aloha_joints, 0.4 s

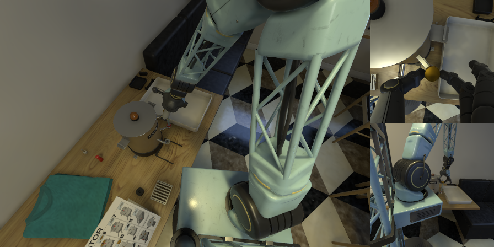R joints -21 21 13 133 34 13 16, 478 342 229, 12 32 -94, 96 -26 3, 30, tips 0 -28 175, 30 95 176, 0 26 178, -30 96 176. Torso joints 571. Base. Camera 7 209 926, 50 4 -86, 8 -100 0
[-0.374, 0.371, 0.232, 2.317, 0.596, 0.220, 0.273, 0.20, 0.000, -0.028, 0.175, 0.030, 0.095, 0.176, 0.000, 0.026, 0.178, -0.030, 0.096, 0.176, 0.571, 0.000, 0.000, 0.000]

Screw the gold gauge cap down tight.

[-0.464, 0.359, 0.160, 2.326, 0.612, 0.187, 0.400, 0.10, 0.000, -0.002, 0.165, 0.030, 0.095, 0.176, 0.000, -0.013, 0.159, -0.030, 0.096, 0.176, 0.571, 0.000, 0.000, 0.000]
